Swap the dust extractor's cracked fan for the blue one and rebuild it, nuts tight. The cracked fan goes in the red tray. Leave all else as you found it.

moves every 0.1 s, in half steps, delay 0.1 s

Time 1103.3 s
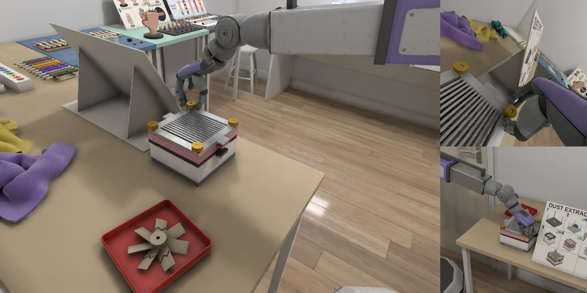C535 R483584421500600500415500553029t515525622i525569623m506570623r492528568l483531560e529529395

Rt500504500i499496500m500495500
Ri500496500
Rt500504500i500496500m500495500
Rt500503500i500496500m500495500
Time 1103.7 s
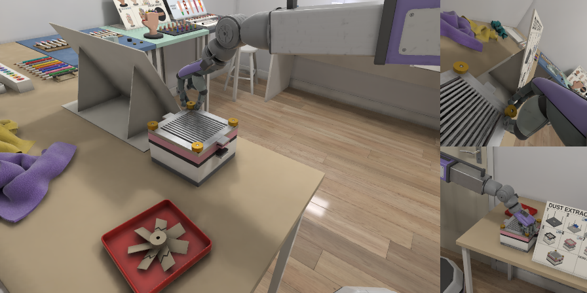C535 R483584421500600500415500553023t515528622i524566623m506566623r491532578l482532570e529529395

Rt500499500i500496500m500495500
Ri500495499m500500499
Rt500503500i500499500m500498499
Rt501511497i499495499m500494497r500499497l501499498
Rt502516495i499493498m500491497r500499496l501499496
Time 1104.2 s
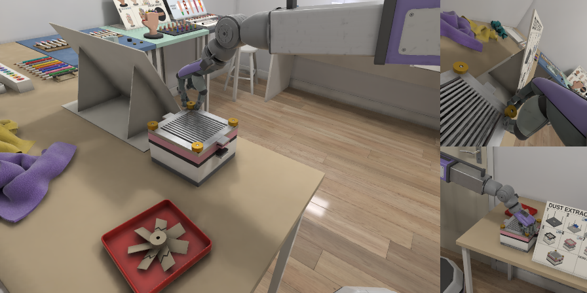C535 R483584421500600500415500553020t515528622i524563623m506564623r491532578l482533570e529529395

R502498499500502500500i499492498l502499496
R502500499500532500500t501514496m499491497r500499496l502500496
R503500498499572498500r500499496l502500496
R503500498499596498500t501515495i498492498m499490496r500499496l501499496
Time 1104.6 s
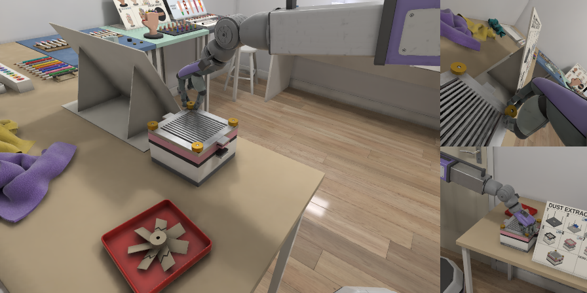C535 R483584421500600500425500566017t515530621i524562623m506564623r491530574l483531565e526529390

R502500499502604499500t502516494i498490497m500488495r500499496l501499496
R502498499502608499500t502518493i498488497m500487495r500499496l500499496
R502498499502606499500r500499496
R502498499502578499500i498489497m499487495r500499496l500500498
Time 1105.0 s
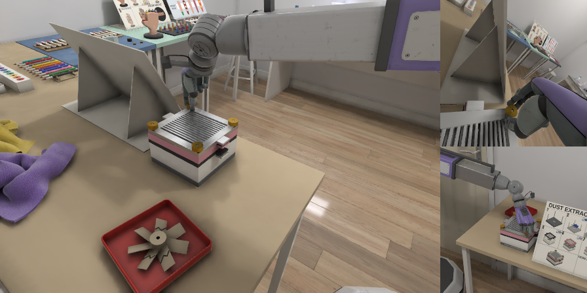C535 R483584421500600499481501598017t515531621i524562623m507564623r491529571l484530560e514529383

R502498499502536499500r500500496l500501498
Rr500500496
hold
Rt502517494i498490498m499488495r500500497
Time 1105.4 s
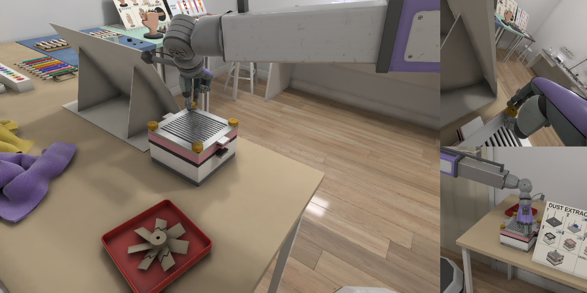C535 R483584421500600500516500599017t515531621i524562623m506564623r492529566l483531557e505530382

R503498498500498500500t501508498i499496499m500495498r500500499
R503496498500492500500t500499500i500500499m501500500r500500501
R503496498499464498500i500501500m500501500
R503498501497426499500t500499500
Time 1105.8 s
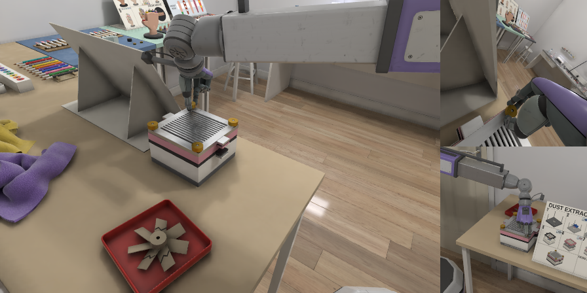C535 R483584421500600500513500599019t515530622i524563623m506565623r492529566l483531557e506529381

R503498501498402501500i500500499m500501500
R504498500499398503500t499498500i500501500m500502500
R503498498499396503500t499495499i500504499m500506499r500500502l500500502
R503498501499396503500t500495500i499506499m500506499r500501506l500500506
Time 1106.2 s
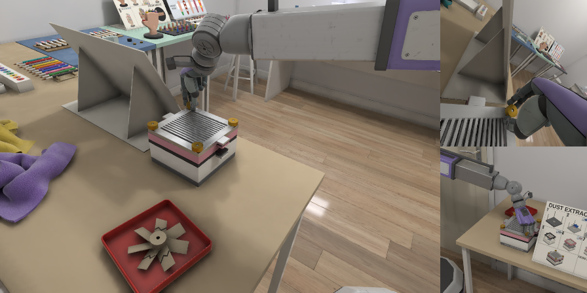C535 R483584420501600499453501588022t515529622i524565623m506567624r492529567l483531557e521529386

R502496503502426503500t500495500r500501506l499500509
R502496503500468504500t500497501i500502500m500501500r500502506l499500505
R501498502499492503500t500499501m500499500r500502505l500500505
Rt500501500i500500501r500501503l500500505
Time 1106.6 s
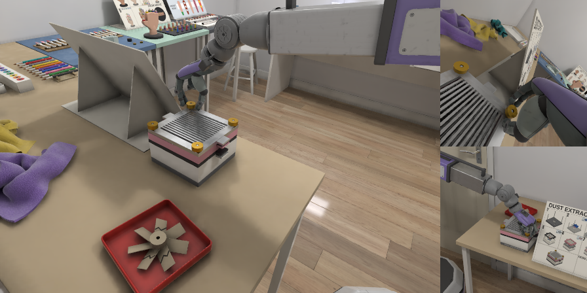C535 R483584420501600501415500553033t515524622i524571622m506572623r492530573l482531564e529529394

Rm500499500r500501503l500501506
Rt500502500
Rl500501502
Rt500502500i500497500m500498500l500501501
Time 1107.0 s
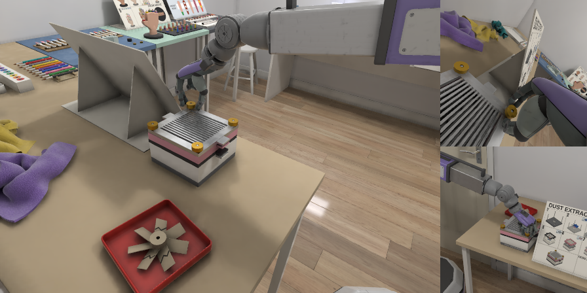C535 R483584421500600500415500553032t515524622i524571623m506571623r492531578l482532570e529529395

Rt500505500i500494500m500496500
Rt500505500m500496500
Rt500505500i500494500m500496500
Rt500505500i500494499m500496500
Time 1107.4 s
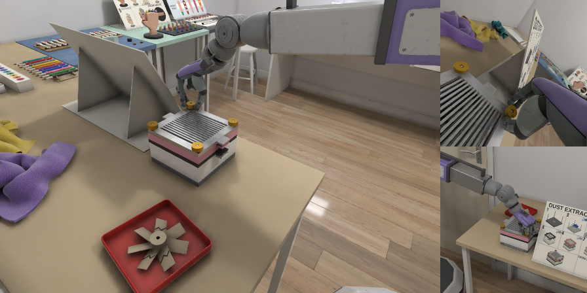C535 R483584421500600500415500553024t515528622i524565623m506567623r492532578l482532570e529529395

Rt500502500i500494499m500496500
Rt500500499i500499500m500496500
Rt500503499m500499500
Rt501512496i499496499m500497498r500499498l501500499
Rt502520494i498491498m500493497r500499496l501499496
R502500499500512500500t502517495i498492498m500494497l502499496
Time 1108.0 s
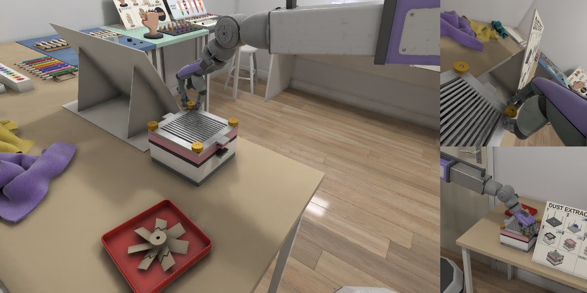C535 R483584421500600500415500553020t515529622i524563623m506564623r492531578l482532570e529529395

R502500499500550500500t502515495r500499496l502499496
R502500499500584500500t503517494i499491498m499492497r500499496l502499496
R502500499500600500500t504518494i499489498m499490497r500499496l501499496
R503498501502606499500t504519493i498488497m499489496r500499496l501499496
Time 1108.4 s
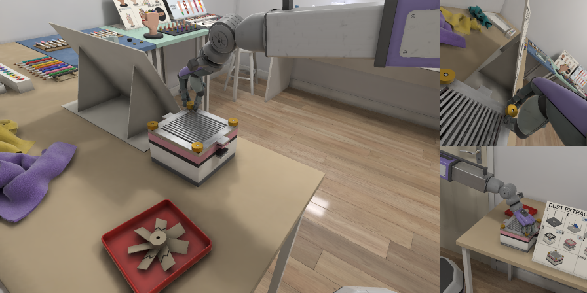C535 R483584420500600499444501583018t514531621i524564623m506564622r492530573l484531564e521529386

R501498502502608499500i498487497r500499496l500500497
R500498500502598499500r500499496l500500497
R502498499502560499500r500499496
Rr500499496l500500498
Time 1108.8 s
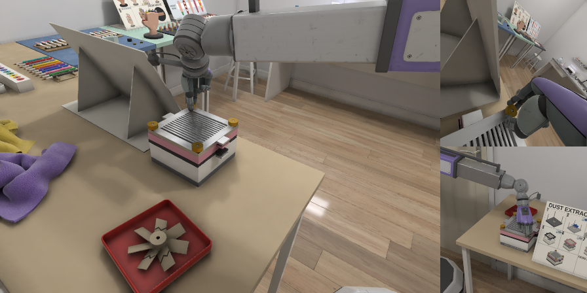C535 R483584421499600500512500599017t514531622i524563623m506563622r492529569l483530560e506530382

hold
Rr500500496l500501499
Rt503514495i498492498m500493497r500500498
R503496501500496500500t501504499i499498499m500498499r500500501l500500501
R503496501500484500500t500499500i500501500m500501500
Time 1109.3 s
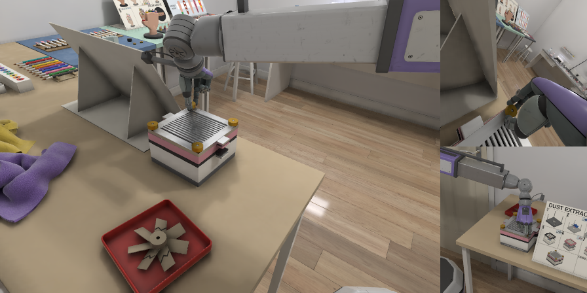C535 R483584421500600500515500599017t514531621i524563623m506563622r492528565l483531557e505530382

R503496501500450500500
R502498499500416500500t499499500m500501500
R503498498498400501500i500501500m500501500
R503498501499396503500t500497500i500503500m500503500
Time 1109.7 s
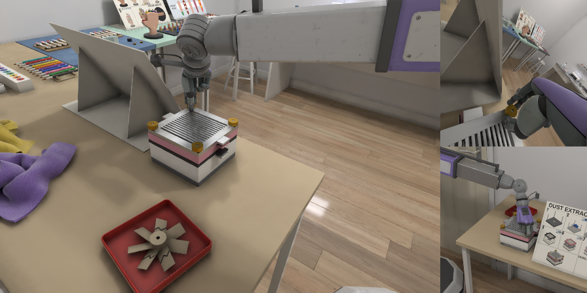C535 R483584421501600500481500598021t514529622i525565623m505565623r492528567l483530558e514529383

R503498501499396503500t500495500i500508500m500506500r500500503l500500504
R503498501499406503500t500494500i499506500l500501505
R502498503500442504500i499503500m501502500r499503506l500500504
Rt501496501r499502506l500502508
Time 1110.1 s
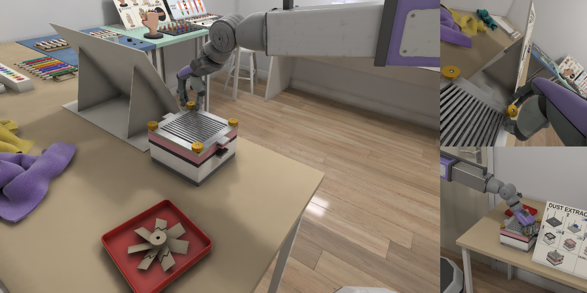C535 R483584420501600500420501561030t515526622i524571623m505571623r492528569l483530561e527529393

R503498501i500499500r499502505
hold
R502500499500500500500t500502500i500497500m500498500r500501503l500501504
Rt500506500i500494500m500495500
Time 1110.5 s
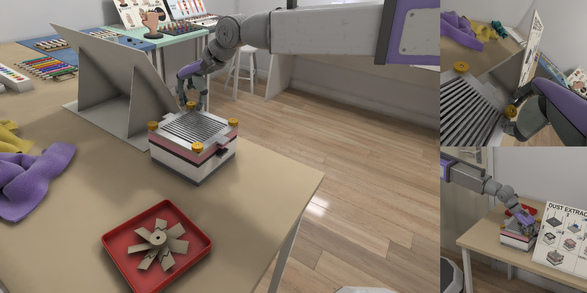C535 R483584421500600500415500553033t515523622i524571623m506570623r491531576l482532568e529529395

Ri500494500
Rt500506500i500494500m500495500
Rt500505500i500494499m500497500r500500499
Rt500505500i500494499m500500499
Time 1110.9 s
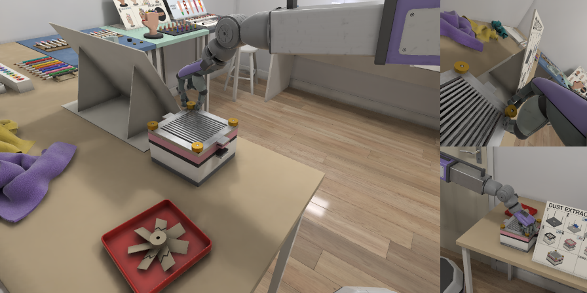C535 R483584421500600500415500553023t515527622i524565623m506566623r491531579l482532570e529529395

Rt500506500i500499500m500501500
Rt500502499m500499499
Rt501509497i499496499m500494498r500499498l500500499
Rt502516494i498491498m499489497r500499496l501499497
R503500501500510500500t502521492i498488497m499488496l501499496
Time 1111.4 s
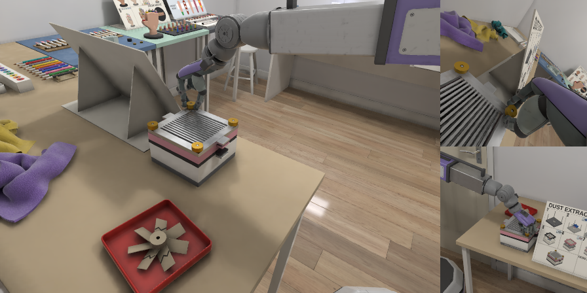C535 R483584421500600500415500553019t515530622i524563623m506565623r491531578l482532570e529529395

R502500499500544500500r500499496l502499496
R502500499500580500500r500499496l502499496
R502500499500600500500m500489496r500499496l501500496
R503500501502606499500t504519493r500499496l501499496
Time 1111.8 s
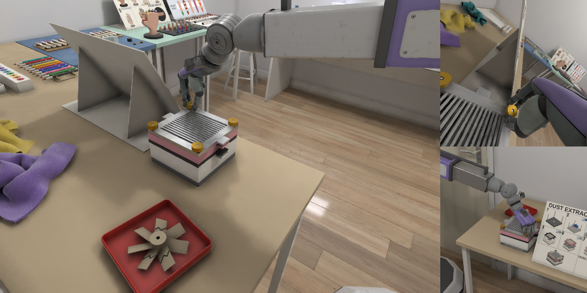C535 R483584420500600499442501582016t514532621i524562623m506564623r492530574l484531564e525529389

R503500501502608499500r500499496l501499496
R503498501502602499500i497488497r500499496l500500497
R503498501502566499500
Rr500499496l500501499
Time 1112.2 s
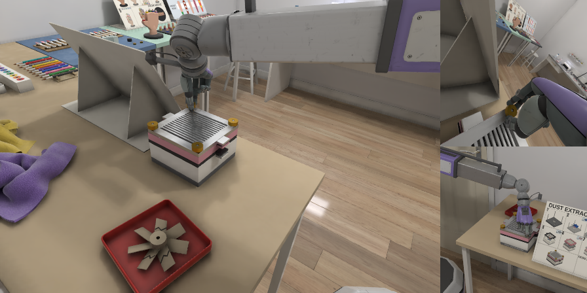C535 R483584421499600500514500599016t513532622i524562623m506564623r492529569l484530559e506529382

Rt505520492r500500496l500501498
hold
Rt504515495i498492498m500492497r500500498
R503498501500496500500t501505498i499497499m500497499r500500501l500500501
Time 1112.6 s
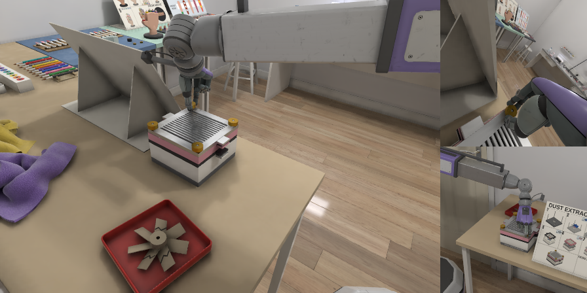C535 R483584421500600500515500599016t514532622i524562623m506564623r492529566l483531557e505530382

R503496501500486500500t500499500i500501500m500501500r500500502
R502496499500452500500
R502498499500416500500t499500500m500501500
R503498498500400500500t499500500i500501501m500501500
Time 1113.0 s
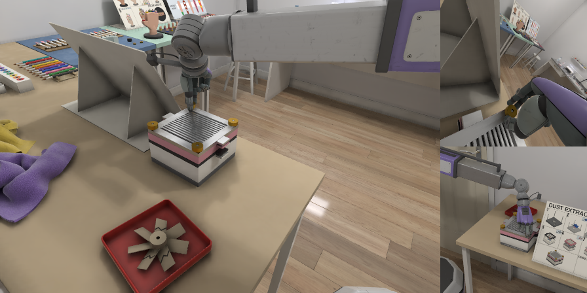C535 R483584420501600500482501598020t515530622i524564623m506566623r492529568l483531558e513529383

R504498500499394503500t499497499i500503500m500503499
R503498501499396503500t499493500i499507500m500507500r500500503l500500504
R504498502499402503500t500493500i499506499m501507499r500502505l500499506
R502498503500436504500t500494500i499504499m501504500r500502505l499500505
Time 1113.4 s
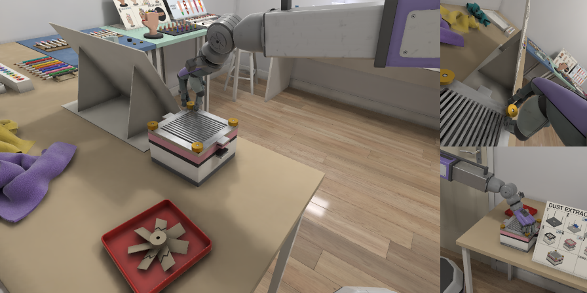C535 R483584420501600500425501566029t514526621i524569624m506571623r492529570l483531560e525529389

R501498502500474504500t501496500i500501499m500499500r499502505l500499506
Rl499502507
Rt501500500i500499500m500498500r500501504l500502506
Rt500500501i500501500l500502504
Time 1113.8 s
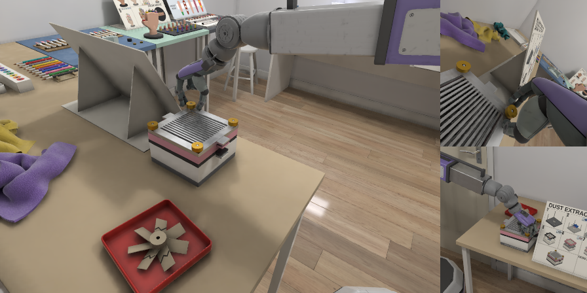C535 R483584421500600500414500550034t515522621i524571623m506571623r491531576l482531567e529529395

Rt500504500i500497500m500496500r500500501
Rm500495500
Rt500505500
Rt500504500i500497500m500495500
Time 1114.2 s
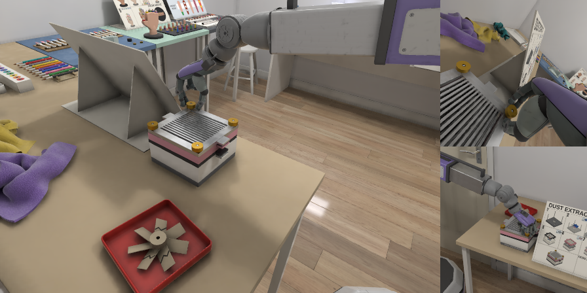C535 R483584421500600500414500551028t515525622i524569623m506567623r491531578l482532570e529529395

Rt500504500i500497500m500495500
Rt500504500i500497500m500495500
Rt500504500i500497500m500501500
Rt500504500i500497500
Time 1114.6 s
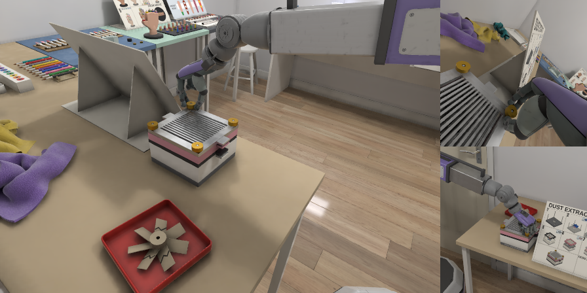C535 R483584421500600500414500551022t515528622i524565623m506564623r491531578l482532570e529529395

Rt500499500i500497500
Ri500496500
Rt501507498i499498499m500495498r500500499
Rt502516495i499495498m500491497r500499496l501500497
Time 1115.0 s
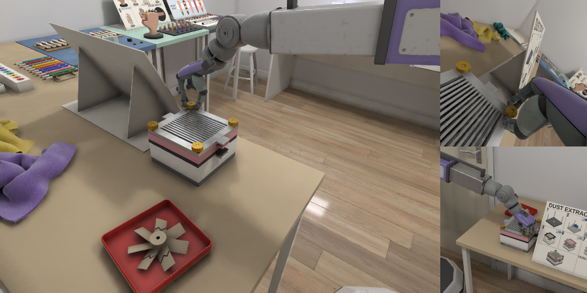C535 R483584421500600500414500551021t515528622i524563623m506566623r491531578l482532570e529529395

Rt503523492i498491498m499488496l501499496
R503498501500504500500t502521492i499491497r500499496l502499496
R503500501500530500500r500499496l502499496
R503500501500560500500i499491498r500499496l501500496
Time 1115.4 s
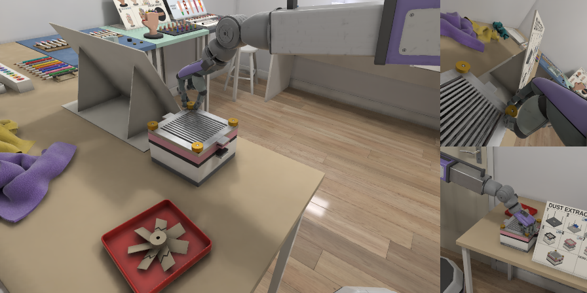C535 R483584420500600500416500554017t516531621i524563623m506564623r491530575l483531566e529529395

R501500502500574500500t502519493i498491498r500499496l501499496
R501498502500576500500i498490497r500499496l501499496
R503498501502552499500m500489495r500499496l500500497
hold
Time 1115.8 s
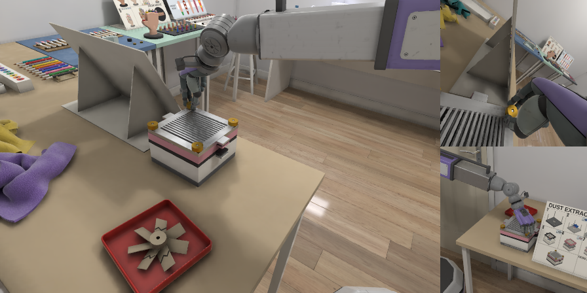C535 R483584420499600500453500588017t515532621i523563623m506564623r492529570l484530560e522529386

Rt501519493r500499496l500501498
R503498501500500500500
Rr500500496l500500498
R503498501500502500500
R503500501500516500500
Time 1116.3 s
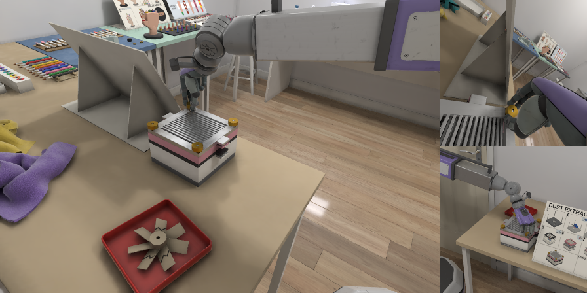C535 R483584420500600500456500590017t515531621i523563622m506564623r492528566l483531557e520529385

R503500501500532500500i499491498r500500497
R503500501500540500500
R503500501500540500500
R503500501500542500500
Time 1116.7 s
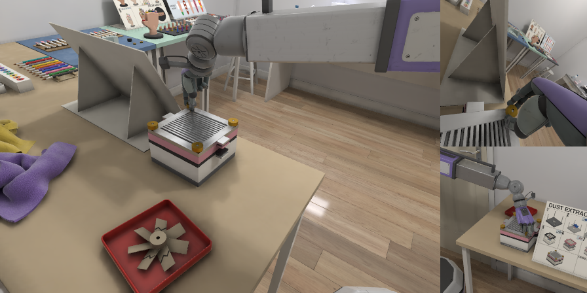C535 R483584420500600500478500597017t515532621i524562623m506564623r492528564l483531556e516530383

R504500500500542500500
R504500500500542500500
R504500500499542498500
R505500501499528498500t507519493m499487495
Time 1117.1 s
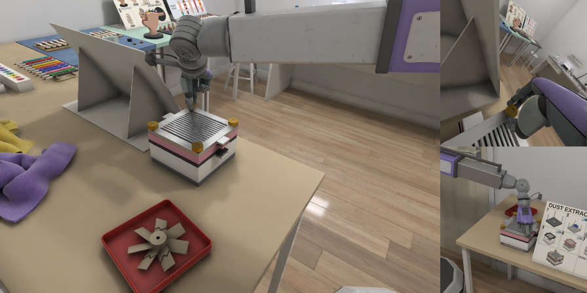C535 R483584420500600500508500600017t510532621i524562623m506565623r492528564l483531556e508530381

hold
R504500500t511519493
hold
Rt508516495i498492498m500492497
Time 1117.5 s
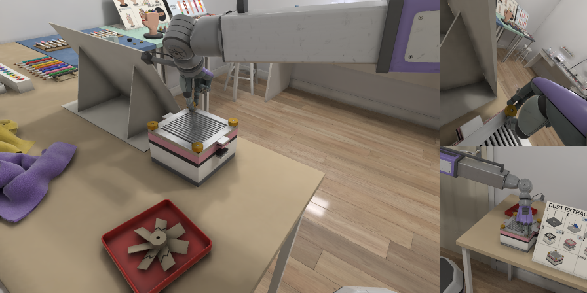C535 R483584421500600500516500599017t510531621i524563623m506563622r492528564l483531556e505530382

R500498500500498500500t503506498i499497499m500497499r500500499
R500498500500490500500t499500500i501500500m500501500r500500501
R502498499501456502500t500499500i500501500r499500500
R502498499499418503500t500499500m500501500r500500499
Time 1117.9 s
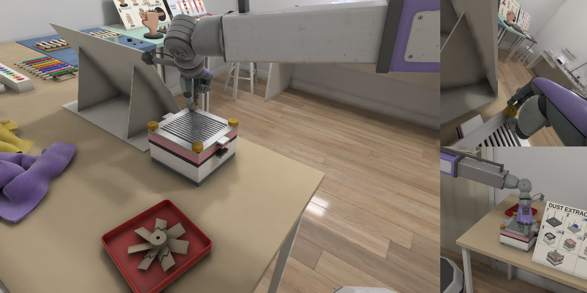C535 R483584421501600500509500600019t511531621i525564623m506564623r492528565l483531556e506530382

R503498501498398501500t500499500i500501500m500501500r500500499
R503498501500394500500t499497500i500502500m500503500
R502500499501396502500t500494500i500505500m500505500r500500503l500500502
R503500501499400503500t501493500m500505499r500501506l500500505
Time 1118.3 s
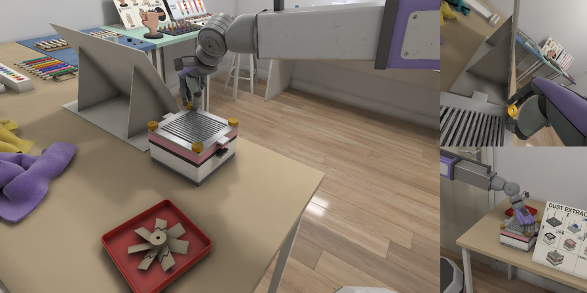C535 R483584420502600500440501580023t512529621i525567623m506567623r492528565l483531556e521529386

R502500503500432504500t503493501i499503500m500503500l500501510
R502498503500470504500t503494501r499502509l500500507
Rt503496501r499501503l500500506
Rm501500500r500501503l500500505
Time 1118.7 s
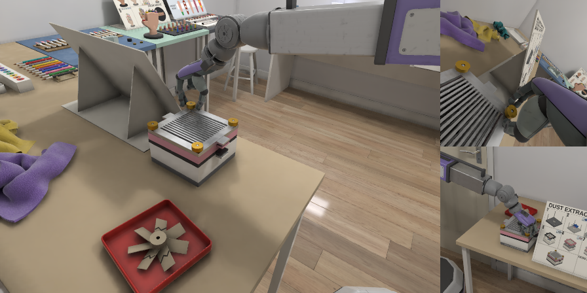C535 R483584421500600501414500551033t515523622i524570623m506571623r491530574l483531565e529529395

Rt501499501i500499500m501499500r500502504l500502506
Rt500504500i500495500m500496500
Rt500505500m500495500
Ri500495500m500495500
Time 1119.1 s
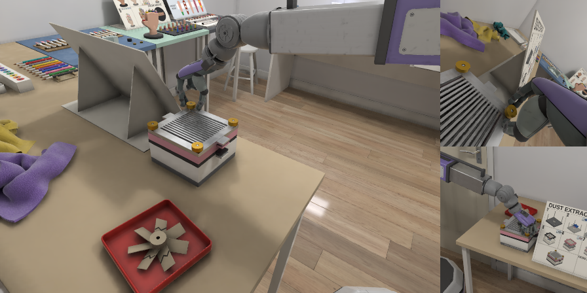C535 R483584421500600500414500551030t515523622i524568623m506569623r492532578l482532570e529529395

Rt500505500i500495500m500495500
Ri500494499m500495500r500499499
Rt500505500i500499500m500501500
Rt500505500m500501500
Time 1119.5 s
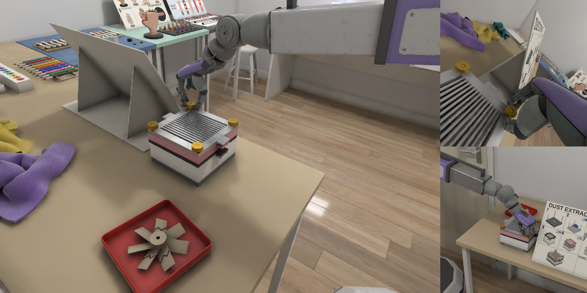C535 R483584421500600500414500551022t515528622i524564623m506565623r491532579l482532570e529529395

Rt500505500
Rt500503500
Rt500509497i499493499m500494498r500500498l500500499
Rt502519492i498487497m499488495r500499496l501499497
Rt503528487i497483495m499484493l501499496
Rm499486494r500499496l502499496
Rr500499496l502499496
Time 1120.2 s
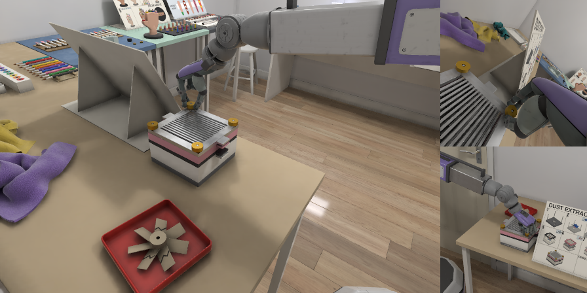C535 R483584421500600500414500551017t515531621i524562623m506563622r492531576l482531568e529529395

R503500501500512500500r500499496l501500496
R503500501500526500500r500499496l501499496
R501500502500534500500r500499496l501499496
R501500502500538500500r500499496l501500496
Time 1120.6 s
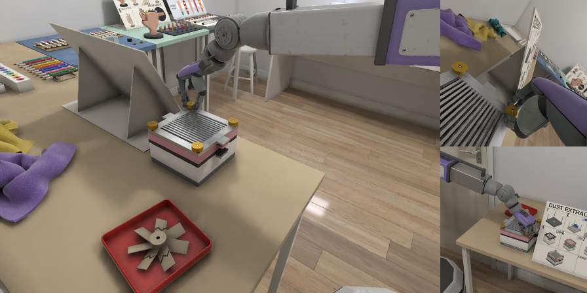C535 R483584420500600500420500561016t515532621i523563623m505563622r492529571l484530562e528529392

R503500501500538500500r500499496
R503500501500536500500r500499496
R503500501500536500500r500500496l500501499
R503500501502536499500
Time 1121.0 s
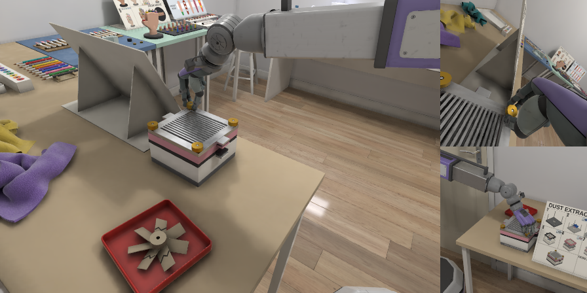C535 R483584420500600499437500578016t515532621i523563623m505563622r492528568l484531558e525529388

R503500501502536499500
R503500501500538500500i498484496r500500497
R503500501500538500500
R503500501500536500500
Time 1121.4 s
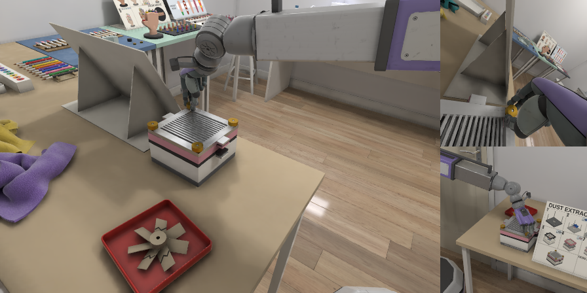C535 R483584420500600500460500592016t515532621i524563623m505563622r492529566l484531557e520529384

R503500501500536500500
R503500501499536498500
R503500501499536498500
R503500501500538500500
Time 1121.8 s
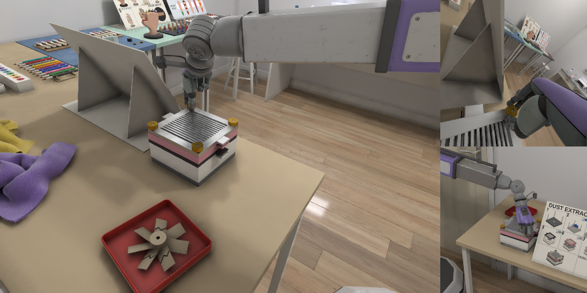C535 R483584421500600500485500599016t514532621i524562623m505563622r492528565l483531557e513530382

R504500500500538500500
R504500500499536498500
R504500500499524498500t510527489
hold
